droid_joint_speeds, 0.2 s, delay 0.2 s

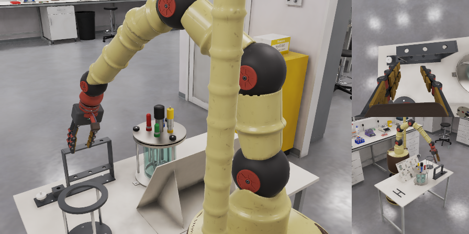R joints -16 8 40 85 -2 23 22, 677 188 234, 39 10 -91, -4 -99 -13, 52. Torso joints 248. Base. Camera -361 530 810, 74 -54 -41, -59 -81 1

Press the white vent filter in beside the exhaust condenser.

[-0.37, 0.50, -0.09, -0.48, -0.79, 0.33, 1.63, 0.60, 0.000, 0.000, 0.000, 0.00]
